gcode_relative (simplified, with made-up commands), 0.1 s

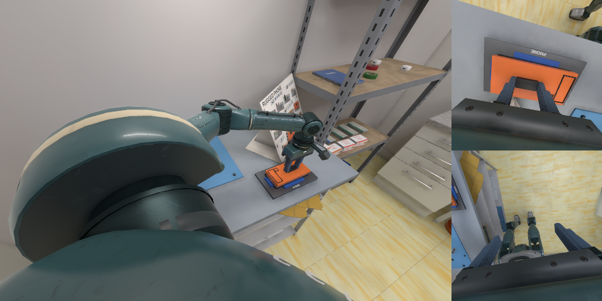R 328 -130 370, 0 0 -100, 0 -100 0, 110. L 533 302 59, 0 -1 -100, -99 12 0, 43. Base. Head 58 43. Camera 73 70 562, 39 62 -68, 85 -53 0

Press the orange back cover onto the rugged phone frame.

T2 G91 G1 X-0.1 Y-0.2 Z-2.4 A0.0 B0.0 C0.0 S32.8
